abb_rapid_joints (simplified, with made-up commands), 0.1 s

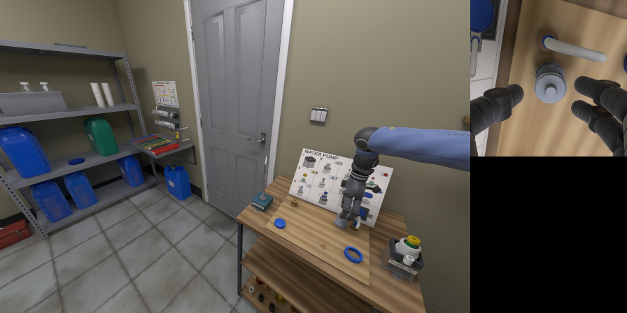R joints 106 13 -111 78 -77 19 -38, 879 8 100, -1 1 -100, -98 -21 1, 55, tips 0 -40 176, 15 38 178, -15 38 178. Torso joints 572. Base. Camera 131 56 640, 70 57 -43, 63 -78 -1
MoveAbsJ [106.1,12.7,-110.5,77.6,-76.6,19.5,-37.8], v10, fine, tool0;
g_MoveTo 55.5;
Set_thumb [0.0,-39.8,176.0];
Set_index [15.2,38.1,177.8];
Set_middle [-15.2,38.2,178.1];
Set_torso [571.5];
Set_base [0.0,0.0,0.0];

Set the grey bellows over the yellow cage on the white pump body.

MoveAbsJ [106.8,11.1,-115.7,77.3,-72.6,21.7,-36.5], v300, fine, tool0;
g_MoveTo 55.9;
Set_thumb [0.0,-40.4,176.3];
Set_index [15.2,38.9,177.8];
Set_middle [-15.2,38.5,178.0];
Set_base [0.1,0.1,0.0];
